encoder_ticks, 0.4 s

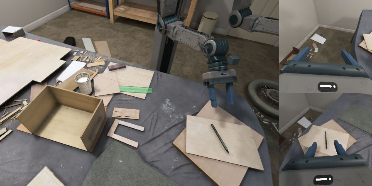R joints 1 -10 103 -19 -54 -170, 608 -210 144, 75 -16 -64, -19 -98 1, 60. L joints 11 8 93 28 -47 147, 698 248 190, 83 -25 -50, -37 -91 -17, 110. Torso joints 883. Camera 795 -661 586, -59 30 -75, 40 91 6
2058,1931,3220,1827,1431,119,60,2178,2142,3110,2363,1511,3724,110,883

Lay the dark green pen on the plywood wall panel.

2054,1928,3231,1825,1425,115,60,2178,2142,3110,2362,1511,3725,110,883
